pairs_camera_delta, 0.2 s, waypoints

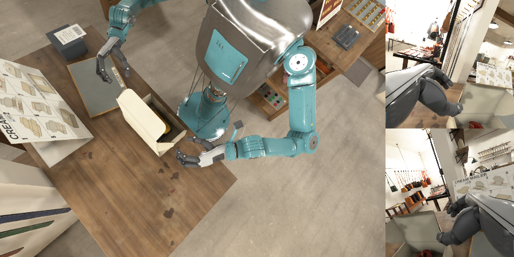R -269 -188 680, 36 90 24, -78 43 -46, 51, tips 15 15 124, 21 80 125, 5 81 125. L -27 59 632, -83 -32 47, 54 -67 51, 47, tips 16 -16 124, 21 -77 125, 4 -79 125. Base. Camera 822, 16 -34 -93

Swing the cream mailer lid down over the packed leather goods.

R: position x=-16 y=+1 z=-12 rotation rx=+4.2 ry=-16.7 rz=-4.4 grip=+1 thumb thumb_x=+0 thumb_y=-2 thumb_z=+0 index index_x=+0 index_y=+0 index_z=+0 middle middle_x=+0 middle_y=+0 middle_z=+0 | L: position x=-4 y=+14 z=-15 rotation rx=-15.6 ry=+4.8 rz=+6.5 grip=+5 thumb thumb_x=-1 thumb_y=+3 thumb_z=+0 index index_x=+0 index_y=-4 index_z=+0 middle middle_x=+0 middle_y=-1 middle_z=+0 | base forward=+0 left=+1 turn_left=+0.0
